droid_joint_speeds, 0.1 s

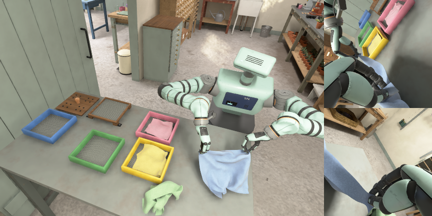R joints 98 67 -53 100 98 -82 54, 639 -158 182, 13 1 -99, 89 44 12, 0, tips 14 36 103, 18 47 105, 3 45 104. L joints 106 58 -59 98 123 -77 4, 564 40 183, 19 0 -98, -16 99 -3, 0, tips 14 -34 103, 18 -46 105, 3 -46 104. Torso joints 113. Base. Camera 1217 -186 858, -74 -22 -63, -32 95 4

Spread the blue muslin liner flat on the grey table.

[0.33, 0.09, -0.04, 0.12, 0.01, -0.31, 0.63, 1.00, 0.000, 0.000, 0.000, 0.000, 0.000, 0.000, 0.000, 0.000, 0.000, 0.35, 0.04, -0.11, -0.32, 0.36, -0.12, -0.46, 1.00, 0.000, 0.000, 0.000, 0.000, 0.000, 0.000, 0.000, 0.000, 0.000, -0.018, 0.000, 0.000, 0.00]
